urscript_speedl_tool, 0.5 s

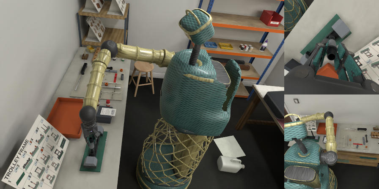R -208 1017 715, 0 100 0, -87 0 -49, 26. Base. Camera 1223, 7 65 75, 99 -10 0

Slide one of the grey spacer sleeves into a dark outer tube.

speedl(in_tool([-0.001, 0.000, 0.104, 0.00, 0.00, 0.00]), a=5)
rq_move(217)
set_base([0.000, 0.000, 0.000])
